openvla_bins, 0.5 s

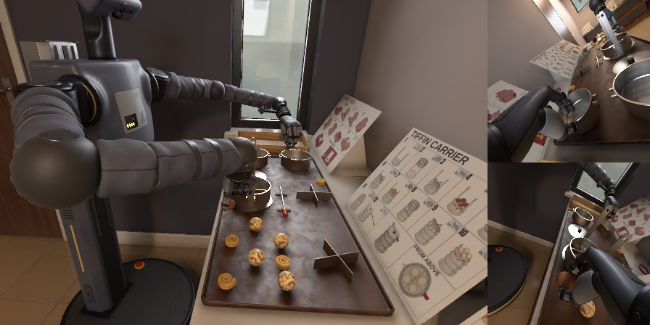R -41 106 728, -23 86 45, 24 -40 88, 21, tips 15 21 125, 15 70 126, 7 44 66, -10 41 59, -21 41 54. L 202 -79 1161, 8 100 3, -29 0 96, 20, tips 15 -29 125, 24 -64 125, 6 -65 125, -10 -40 66, -21 -39 60. Base. Camera 454, 3 -92 -39

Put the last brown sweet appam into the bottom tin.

115 108 152 125 197 157 16 128 128 128 128 128 128 128 128 128 128 128 128 128 128 128 128 128 128 128 128 128 53 128 128 128 128 128 128 128 128 128 128 128 128 128 128 128 128 128 128
